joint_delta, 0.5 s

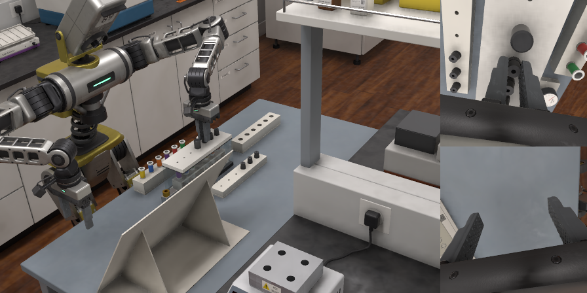R joints 121 78 -123 110 -85 86 -59, 380 -380 122, 0 0 -100, -100 0 0, 80. L joints 110 33 -108 104 -75 80 -23, 425 118 145, 0 0 -100, -100 0 0, 15. Torso joints 413. Base. Camera 1506 -1113 1071, -55 66 -51, 79 60 -7

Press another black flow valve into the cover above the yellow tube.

R501500501500500501500501 L495502500500498495499511 B500500500
